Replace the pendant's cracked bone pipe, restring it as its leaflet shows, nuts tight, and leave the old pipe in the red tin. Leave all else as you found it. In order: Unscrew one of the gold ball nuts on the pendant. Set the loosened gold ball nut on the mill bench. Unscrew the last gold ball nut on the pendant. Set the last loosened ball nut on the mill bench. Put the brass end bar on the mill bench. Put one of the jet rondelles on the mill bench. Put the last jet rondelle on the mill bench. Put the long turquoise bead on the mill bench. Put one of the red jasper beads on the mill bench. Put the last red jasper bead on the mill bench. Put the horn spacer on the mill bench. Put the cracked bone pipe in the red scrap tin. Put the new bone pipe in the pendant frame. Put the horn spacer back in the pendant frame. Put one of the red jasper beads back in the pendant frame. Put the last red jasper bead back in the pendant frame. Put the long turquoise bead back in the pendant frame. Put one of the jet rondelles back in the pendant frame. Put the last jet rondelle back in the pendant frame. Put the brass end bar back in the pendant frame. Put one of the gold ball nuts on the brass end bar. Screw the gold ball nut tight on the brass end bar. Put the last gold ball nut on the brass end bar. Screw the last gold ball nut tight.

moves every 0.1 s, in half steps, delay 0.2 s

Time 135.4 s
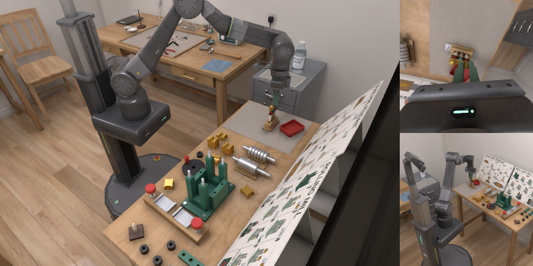C540 R567665485500600500531500595012e487567509

hold
R499496499500508500500
R499498499499546499500
R497498500499588499500
R497498500500606500500
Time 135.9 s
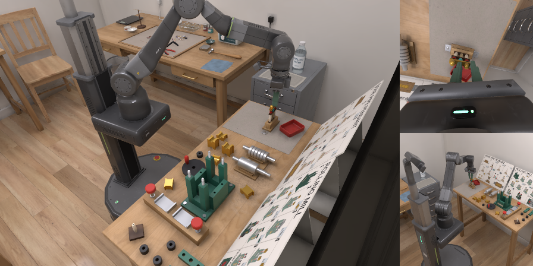C540 R567665484500600500545500589020e487567509

R497498500500608500500
R499498499500610500500
R497498500500610500500
R497498500500610500500
R497498500500610500500
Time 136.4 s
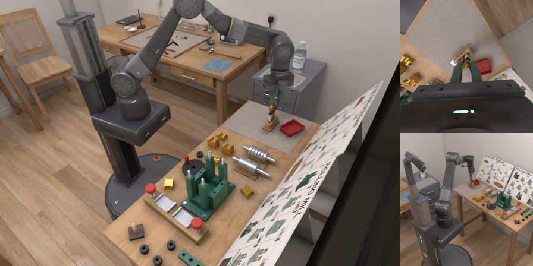C540 R567665484500600500598500517020e487567509

R499498499500610500500
R499498499500610500500
R497498500500610500500
R497498500500610500500
R497498500500610500500
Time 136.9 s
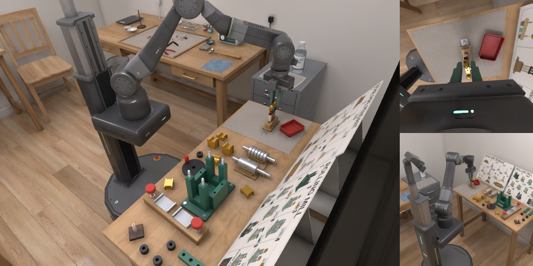C540 R567665484500600500556500417020e487567509

R499498499500610500500
R499498499500610500500
R497500500500610500500
R497500500500610500500
R497498500500608500500
